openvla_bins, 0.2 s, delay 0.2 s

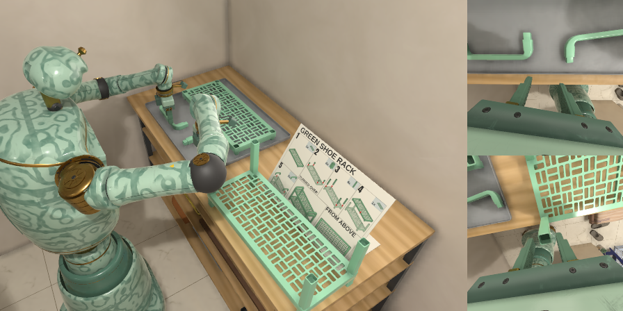R -81 11 1178, 1 73 68, 55 56 -62, 42. L -279 -169 1534, 1 72 69, 31 65 -69, 52. Base. Camera 1825, -1 -73 -68

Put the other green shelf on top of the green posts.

148 120 127 127 99 100 163 143 116 145 132 164 162 162 128 128 128
